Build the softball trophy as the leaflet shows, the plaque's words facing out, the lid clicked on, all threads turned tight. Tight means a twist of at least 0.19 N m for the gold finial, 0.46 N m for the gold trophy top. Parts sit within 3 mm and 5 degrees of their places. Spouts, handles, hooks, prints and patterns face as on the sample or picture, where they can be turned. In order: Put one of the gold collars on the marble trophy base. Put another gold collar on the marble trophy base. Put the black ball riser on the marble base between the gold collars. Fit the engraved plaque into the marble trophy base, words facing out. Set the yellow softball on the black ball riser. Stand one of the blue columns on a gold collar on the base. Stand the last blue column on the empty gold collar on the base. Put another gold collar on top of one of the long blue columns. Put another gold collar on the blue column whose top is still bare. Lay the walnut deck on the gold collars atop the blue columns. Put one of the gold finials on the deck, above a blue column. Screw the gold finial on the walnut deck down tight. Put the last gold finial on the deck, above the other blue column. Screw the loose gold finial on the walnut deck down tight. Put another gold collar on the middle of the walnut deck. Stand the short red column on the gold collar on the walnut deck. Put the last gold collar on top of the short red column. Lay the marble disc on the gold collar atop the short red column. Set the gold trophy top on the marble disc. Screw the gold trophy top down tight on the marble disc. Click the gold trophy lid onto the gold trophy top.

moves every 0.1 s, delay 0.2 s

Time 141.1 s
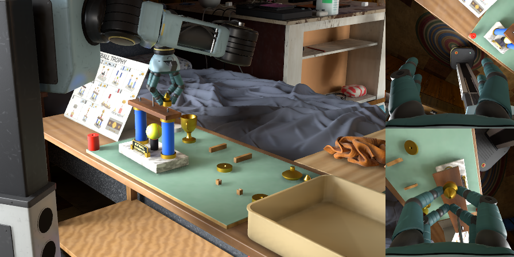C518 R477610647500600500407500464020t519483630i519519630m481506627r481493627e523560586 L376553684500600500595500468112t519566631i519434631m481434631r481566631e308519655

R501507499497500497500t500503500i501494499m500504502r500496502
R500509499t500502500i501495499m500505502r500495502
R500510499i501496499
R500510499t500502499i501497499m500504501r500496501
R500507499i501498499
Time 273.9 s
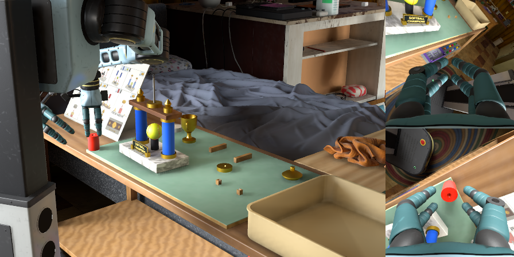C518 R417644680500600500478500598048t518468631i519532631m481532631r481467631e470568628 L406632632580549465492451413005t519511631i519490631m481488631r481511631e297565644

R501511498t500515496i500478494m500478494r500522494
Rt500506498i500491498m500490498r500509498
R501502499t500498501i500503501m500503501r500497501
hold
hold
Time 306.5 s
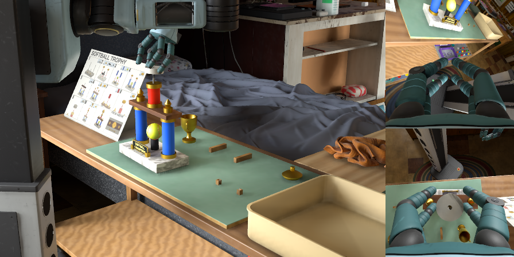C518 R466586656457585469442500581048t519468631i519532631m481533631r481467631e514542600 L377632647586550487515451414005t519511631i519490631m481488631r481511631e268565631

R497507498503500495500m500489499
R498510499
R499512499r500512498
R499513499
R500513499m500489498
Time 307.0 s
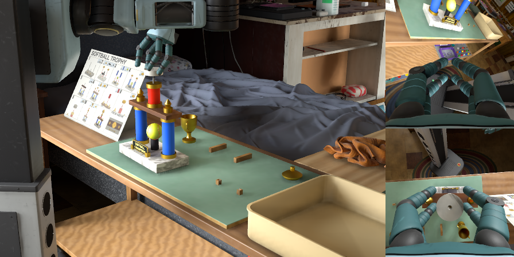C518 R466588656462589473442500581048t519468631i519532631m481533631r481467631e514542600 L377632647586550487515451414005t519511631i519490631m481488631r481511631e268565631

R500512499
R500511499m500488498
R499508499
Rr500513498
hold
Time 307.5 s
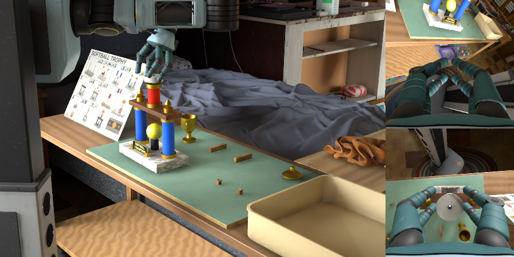C518 R466593656463589473442500581048t519468631i519532631m481533631r481467631e514542600 L377632647586550487515451414005t519511631i519490631m481488631r481511631e268565631

hold
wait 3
Rm500488497r500514498
Rm500487497
hold
R499499499
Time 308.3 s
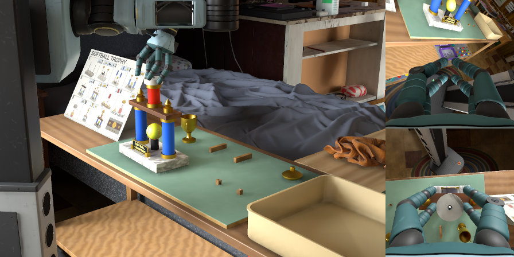C518 R465595656463589473442500581048t519468631i519532631m481533631r481467631e514542600 L377632647586550487515451414005t519511631i519490631m481488631r481511631e268565631

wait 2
Rt500495500i500505500m500492499r500510499
Rt500490500i500510500m500498500r500503500
Rm500500499r500502500
Rm500502500r500501500
Rm500503500r500499500
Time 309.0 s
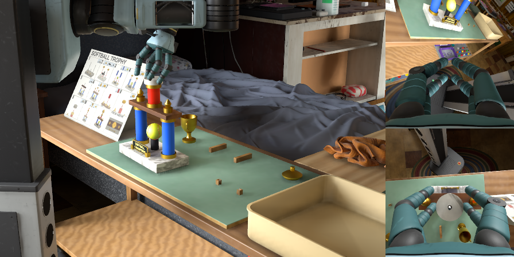C518 R465595656463589473442500581060t519462631i519537631m481533631r481466631e514542600 L377632647586550487515451414005t519511631i519490631m481488631r481511631e268565631

Rm500503500r500498499
Rm500505500r500497499
Rm500506500r500495499
Rr500494500
hold
R499499499
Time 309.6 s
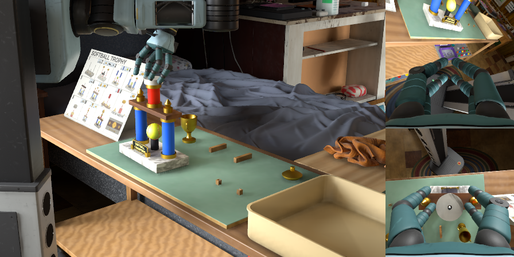C518 R465595656463589473442500581067t519458631i519541631m481539631r481463631e514542600 L377632647586550487515451414005t519511631i519490631m481488631r481511631e268565631

R499491499
R500481499
R501475502500497499500
R503476506501493499500
R506486514502486498500
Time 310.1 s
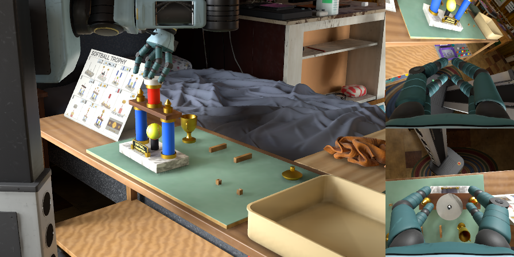C518 R465593656463589473442500581067t519458631i519542631m481541631r481459631e514542600 L377632647586550487515451414005t519511631i519490631m481488631r481511631e268565631

R511499522503479497500
R515512531504470496500
R519521538506463495500e490515547
R521526541507457495500e487515547
R522528542509454495500
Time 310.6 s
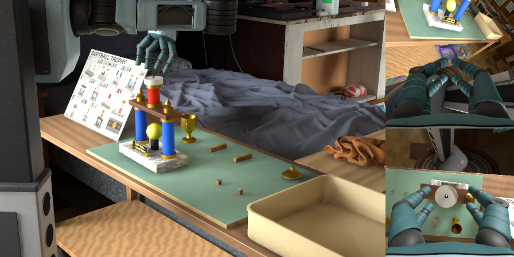C518 R468588662470590469428500569067t519458631i519542631m481542631r481459631e513545608 L377632647586550487515451414005t519511631i519490631m481488631r481511631e268565631

R522529540510452496500
R522529537511451497500
R522529534511451498500
R521530532511451499500
R521530529511451500500
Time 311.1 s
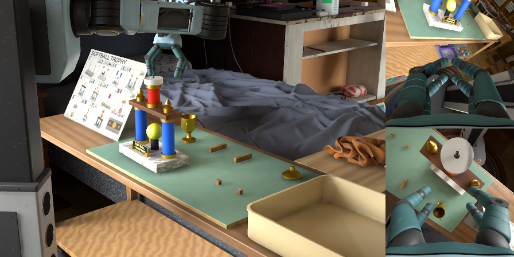C518 R477599678493595468402499518067t519458631i519542631m481542631r481459631e509550624 L377632647586550487515451414005t519511631i519490631m481488631r481511631e268565630

R520530527511450502500
R519530523510450503500
R519530521510450504500
R518530518509451506500
R518530516508451507500
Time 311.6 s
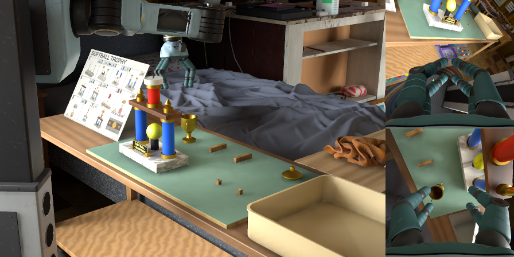C518 R485610689508598482410499456067t519458631i519542631m481542631r481459631e507554627 L377632647586550487515451414005t519511631i519490631m481488631r481511631e268565630

R516529513507452507500e503501492
R515528510506454507500
R513524507505460507500
R511520505504467506500
R507518503503477504500
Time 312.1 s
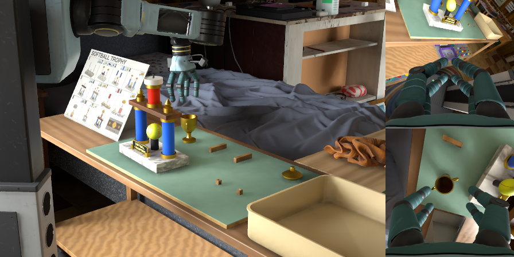C518 R491622696505600496454499411067t519458631i519542631m481542631r481459631e507555625 L377632647586550487515451414005t519511631i519490631m481488631r481511631e268565630

R504517501502486502500
hold
R500507499
hold
R500501499500500500500
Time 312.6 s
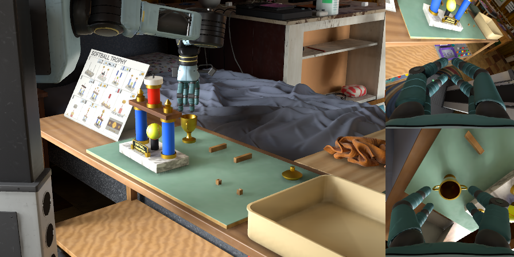C518 R494629698500600500484500401067t519458631i519542631m481542631r481459631e507557624 L377632647586550487515451414005t519511631i519490631m481488631r481511631e268565630

hold
hold
R499507499t500504500i500496500m500496500r500503500
R499514499t500509499i500487499m500486499r500514499
R499521499500500501500t500503500i500497500m500497500r500503500
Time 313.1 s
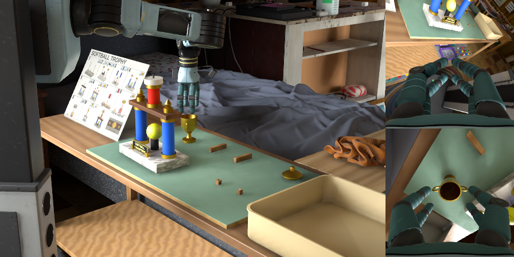C518 R494630698500600500484500401067t519458631i519542631m481542631r481459631e507557624 L377632647586550487515451414005t519511631i519490631m481488631r481511631e268565630

R499523499t500512498i500482497m500482497r500518497
R499521499t500498500i500504500m500504500r500496500
R499517498
R499511498m500509501r500491501
hold
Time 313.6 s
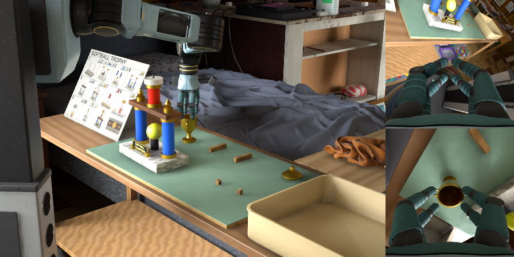C518 R494637698499600499484499401044t519469630i519529630m481529630r481471630e506559626 L377632647586550487515451414005t519511631i519490631m481488631r481511631e268565630

R499502499
hold
hold
Rt500505500i500495500m500495500r500505500
hold
Rt500505500i500495500m500495500r500505500
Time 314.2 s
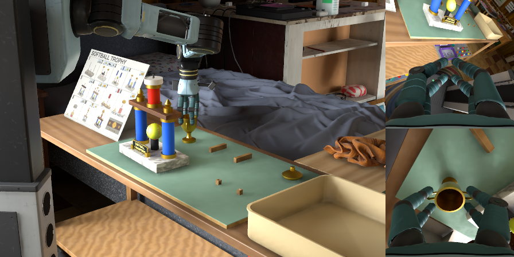C518 R494640698499600500484499401059t519463631i519538631m481537631r481463631e505560626 L377632647586550487515451414005t519511631i519490631m481488631r481511631e268565630

Rt500505500i500495500m500495500r500505500
Rt500505500i500495500m500495500r500505500
Rt500505500i500495500m500495500r500505500
Rt500505500i500495500m500495500r500505500
Rt500499500i500500501m500495500r500505500
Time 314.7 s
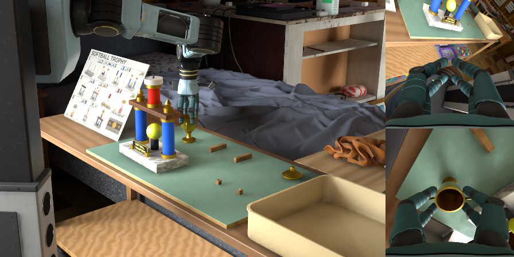C518 R494640698499600500484500401044t519471631i519531631m481530631r481470631e505560626 L377632647586550487515451414005t519511631i519490631m481488631r481511631e268565630

Rm500501500r500505500
Rt500503499i500495499m500496499r500504499
Rt500511498i500485496m500486496r500513496
Rt500516496i500477493m500477493r500521493
R500498499t500516496i500476492m500476492r500523492
R500490499t500512497i500480494m500481494r500519494
R500479499
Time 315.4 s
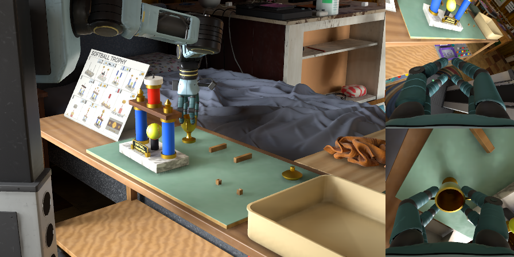C518 R494640698499600500484499401039t519473631i519528631m481527631r481475631e505560626 L377632647586550487515451414005t519511631i519490631m481488631r481511631e268565630

R499462499i500481495
R499448498
R497436495500501500500t499513496i500478493m500479493r500521493
R495430492500502500500t499514496i500477493m500478493r500522493
R492428488500503500500
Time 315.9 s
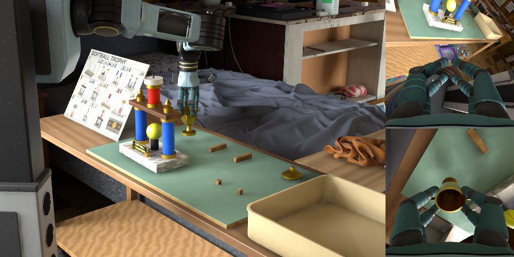C518 R494631698500600500484500401038t519474630i519528631m481526630r481475630e507558624 L377632647586550487515451414005t519511631i519490631m481488631r481511631e268565630

R490428484500504500500
R487429479500504500500
R484431474499505500500
R480435469499506500500
R477438465499508500500
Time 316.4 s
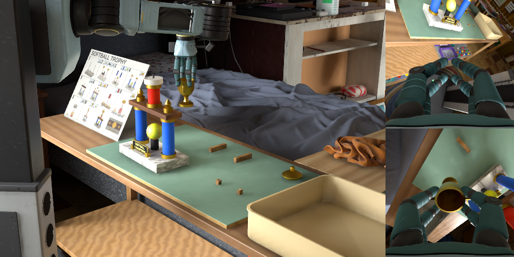C518 R491605694500600501481501402038t519474630i519528631m481526630r481475631e510550619 L377632647586550487515451414005t519511631i519490631m481488631r481511631e268565630

R475442460499509500500
R472446456499510501500
R470451452499511501500
R468455450499511501500
R468461449498511500500
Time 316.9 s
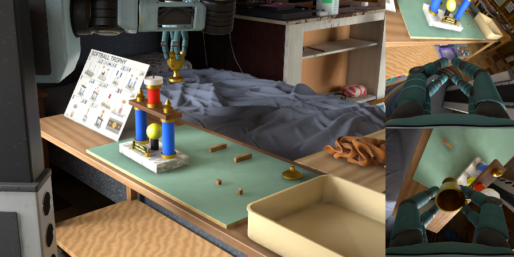C518 R483582681500600501471501404038t519474630i519528631m481526630r481475631e513544612 L377632647586550487515451414005t519511631i519490631m481488631r481511631e268565630

R469467451498511500500
R474480459498509501500
R480493468499507501500
R487506479499505501500
R492514488
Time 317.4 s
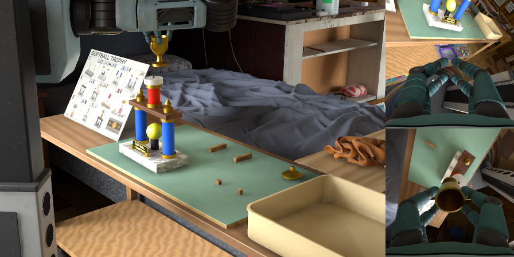C518 R472568663500600500458500409038t519474630i519528631m481526630r481475631e514540605 L377632647586550487515451414005t519511631i519490631m481488631r481511631e268565631

R496513494
hold
hold
hold
hold
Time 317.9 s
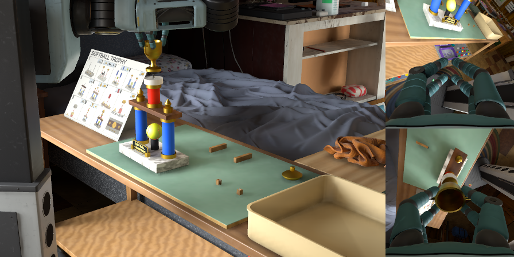C518 R469571658500600500454499411038t519474630i519528631m481526630r481475631e514540602 L377632647586550487515451414005t519511631i519490631m481488631r481511631e268565631

R500502499500498500500
R500505500500497500500
R499508500
R499509500
R499510499
R500509499
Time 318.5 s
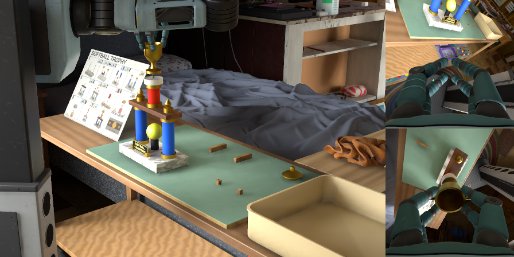C518 R469573658499600499456499410038t519474630i519528631m481526630r481475631e514540601 L377632647586550487515451414005t519511631i519490631m481488631r481511631e268565631

hold
hold
hold
R500501499
hold
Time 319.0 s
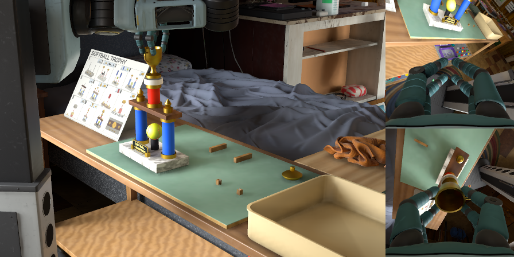C518 R468576658499600499456499410038t519474630i519528631m481526631r481476631e514540600 L377632647586550487515451414005t519511631i519490631m481488631r481511631e268565631

hold
R500501499500522500500t500515496i501476493m501476492r501523492
R500501499500544500500t500516495i501475492m501475491r501524491
R500501499500564500500i501474492r501524491
R500501499500573500500t499516495m501475491r501524491
R499501499499577500500
R499501499499578500500
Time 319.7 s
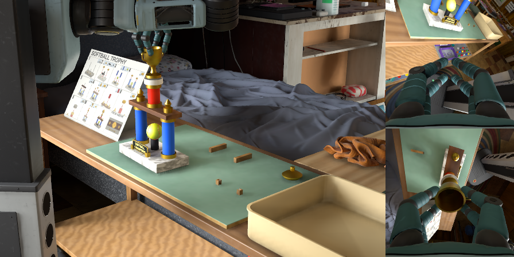C518 R469576658499600500430499429037t519474630i519528631m481526630r481476630e514540600 L377632647586550487515451414005t519511631i519490631m481488631r481511631e268565631

R499501499499578500500
R499500499499578500500
R499500499500578500500
R499500499500578500500
R498500499500578500500
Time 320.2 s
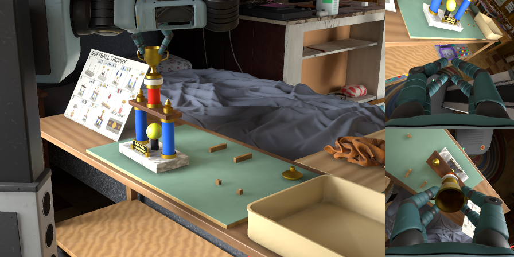C518 R469576658499600500402499520037t519474630i519527631m481526630r481476630e514540600 L377632647586550487515451414005t519511631i519490631m481488631r481511631e268565631

R498500499499578500500
R498500500499578501500
R498500500500578501500
R498500500500577500500
R499500500500577500500
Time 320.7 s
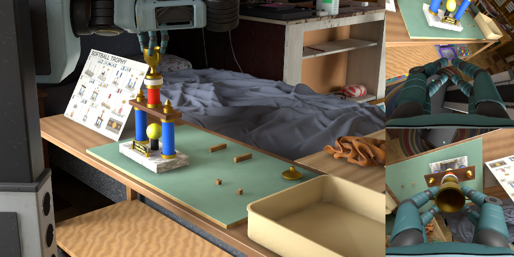C518 R469576658499600500466500594037t519474630i519527631m481526630r481475630e514540600 L377632647586550487515451414005t519511631i519490631m481488631r481511631e268565631

R499500500499577500500
R499500500499578500500
R499500501499578500500
R499500501500578500500
R499500501500577500500
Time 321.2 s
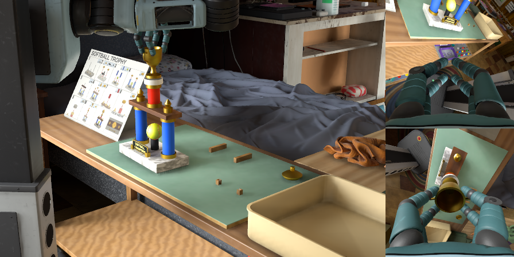C518 R469576658500600500562500579037t519474630i519527631m481526630r481475630e514540600 L377632647586550487515451414005t519511631i519490631m481488631r481511631e268565631

R499500500500577500500
R499500500500577500500
R500500500500574500500
R500500500500556500500
hold
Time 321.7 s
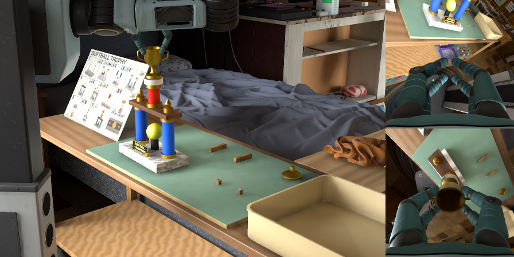C518 R468576658500600500599500490037t519474630i519527631m481526630r481476630e514540600 L377632647586550487515451414005t519511631i519490631m481488631r481511631e268565631

R500500500
hold
hold
hold
Rt500512497i501481494m501481494r501519494
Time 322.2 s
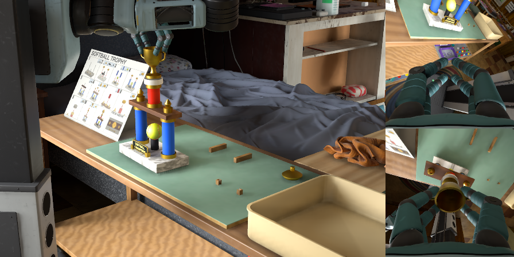C518 R468576658500600500583500444037t519474630i519527631m481526630r481476630e514540600 L377632647586550487515451414005t519511631i519490631m481488631r481511631e268565631

Rt500504500i500493499m500493499r500506499
Rt500499500i500501500m500501500r500499500
Rt500497500i500503500m500503500r500497500
Rt500495500i500505500m500505500r500495500
Rt500491500i500508500m500509500r500489500
Ri500508500m500510500r500488500
Rt499496500i500504500m500507500r500493500
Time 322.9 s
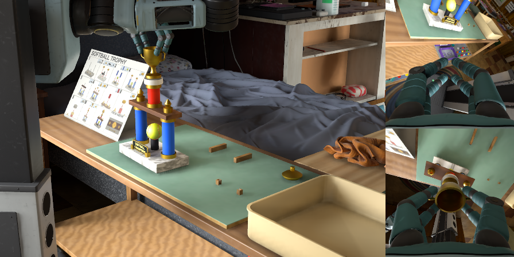C518 R468576658500600500583500444046t519470630i519532631m481530631r481472631e514540600 L377632647586550487515451414005t519511631i519490631m481488631r481511631e268565631

Ri500501500m500502500r500498500
hold
R499498499
R500492499
R500486499500499500500
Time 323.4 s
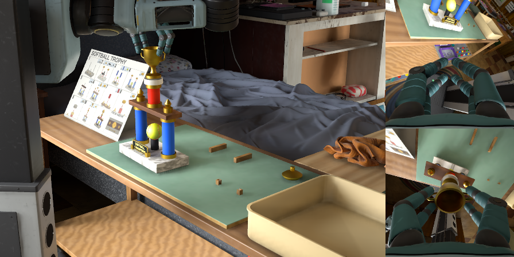C518 R468576658500600500583500444057t518464630i519537631m481537631r481463631e514540600 L377632647586550487515451414005t519511631i519490631m481488631r481511631e268565631

R500486499500491500500
R499490499500479500500
R499495499500461500500
R499498499501444500500
R500499499501432501500
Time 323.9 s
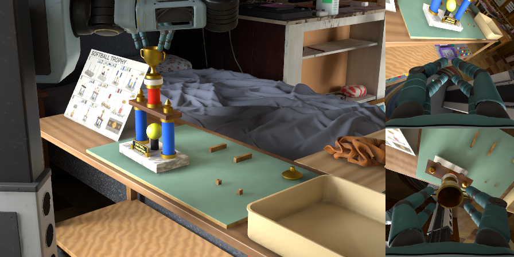C518 R469572658500600500589500454057t518464630i519537631m481537631r481463631e514540602 L377632647586550487515451414005t519511631i519490631m481488631r481511631e268565631

R500499499501426501500
R500500499500424500500
R500500499501423500500
R499500499501423500500
R499499499501422500500
